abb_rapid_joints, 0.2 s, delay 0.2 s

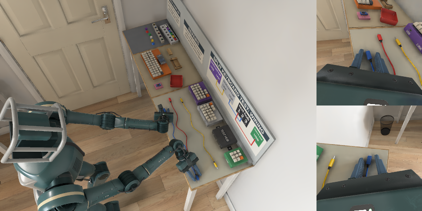R joints 57 -7 -22 35 -36 -90 -92, 659 -240 15, 27 -72 -64, -94 -35 0, 32. L joints 56 -8 -35 37 -31 -92 -88, 653 201 15, 34 75 -57, 91 -41 0, 35. Torso joints 386. Base. Camera 360 -583 1406, 16 51 -85, 93 -36 -3
T_ROB_R: MoveAbsJ [57.3,-7.5,-22.0,35.1,-35.9,-89.6,-92.4], vmax, fine, tool0;
T_ROB_R: g_MoveTo 32.4;
T_ROB_L: MoveAbsJ [55.9,-8.0,-35.1,37.4,-31.1,-92.2,-88.3], vmax, fine, tool0;
T_ROB_L: g_MoveTo 34.7;
Set_torso [386.4];
Set_base [0.0,0.0,0.0];

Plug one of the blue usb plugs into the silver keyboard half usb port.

T_ROB_R: MoveAbsJ [58.0,-7.7,-21.9,32.8,-35.9,-88.3,-91.6], vmax, fine, tool0;
T_ROB_L: MoveAbsJ [56.1,-8.1,-35.0,36.5,-30.8,-91.8,-88.3], vmax, fine, tool0;
T_ROB_L: g_MoveTo 34.8;
